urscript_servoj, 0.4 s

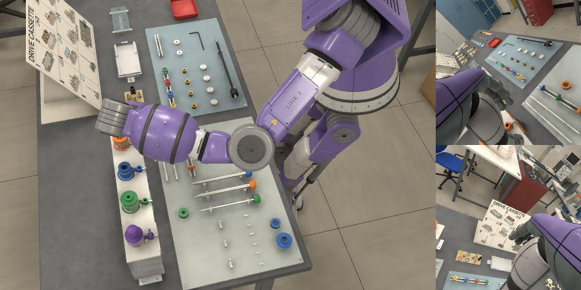R joints 120 24 -78 123 -100 102 -84, 356 3 479, 0 0 -100, 100 0 0, 96, tips 15 -12 123, 21 106 124, 4 106 125, -13 107 122. L joints 48 43 -27 75 85 -92 -77, 459 272 185, 1 1 -100, -3 100 1, 49, tips 16 -15 124, 24 -79 126, 6 -79 125, -10 -40 66. Torso joints 532. Base. Camera 191 944 1141, 6 -57 -82, -99 -11 0
servoj([2.0876, 0.4270, -1.3577, 2.1487, -1.7427, 1.7869, -1.4672]) # right
rq_move(0) # right
set_thumb([0.015, -0.012, 0.123]) # right
set_index([0.021, 0.106, 0.124]) # right
set_middle([0.004, 0.106, 0.125]) # right
set_ring([-0.013, 0.107, 0.122]) # right
servoj([0.8424, 0.7448, -0.4667, 1.3102, 1.4912, -1.5985, -1.3357]) # left
rq_move(126) # left
set_thumb([0.016, -0.015, 0.124]) # left
set_index([0.024, -0.079, 0.126]) # left
set_middle([0.006, -0.079, 0.125]) # left
set_ring([-0.010, -0.040, 0.066]) # left
set_torso([0.532])
set_base([0.000, 0.000, 0.0000])

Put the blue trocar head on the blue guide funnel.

servoj([2.0876, 0.4266, -1.3585, 2.1489, -1.7435, 1.7873, -1.4669]) # right
servoj([0.2826, 1.0574, -0.1941, 1.7563, 1.6549, -1.3588, -1.1969]) # left
set_middle([0.007, -0.079, 0.125]) # left
